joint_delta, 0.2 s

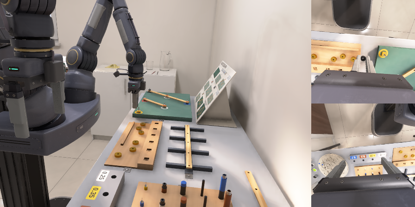R joints 16 -10 -15 113 -21 67 -25, 268 -421 255, 0 0 -100, 0 100 0, 110. L joints -20 25 -15 132 -29 29 33, 323 177 90, 0 -1 -100, -2 100 -1, 15. Torso joints 531. Base. Camera 538 -801 430, -12 94 -31, 99 13 4

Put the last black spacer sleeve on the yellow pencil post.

R500500500500499500501500 L584469482500487499407485 B500500500
